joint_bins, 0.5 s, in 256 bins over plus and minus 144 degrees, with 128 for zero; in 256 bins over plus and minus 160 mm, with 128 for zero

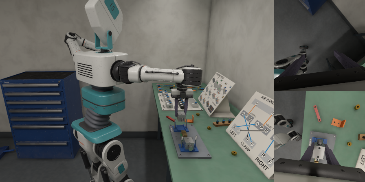R joints 94 72 -105 116 -93 80 -2, 392 -337 109, 0 0 -100, 72 -70 0, 44. L joints -10 122 4 123 -66 68 -48, 345 369 210, 0 0 -100, 98 17 0, 128. Torso joints 393. Base. Camera -550 -954 602, 65 70 -29, 73 -68 -2

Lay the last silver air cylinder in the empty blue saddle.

126 127 127 127 127 126 128 63 128 128 128 128 128 128 128 255 128 128 128 128
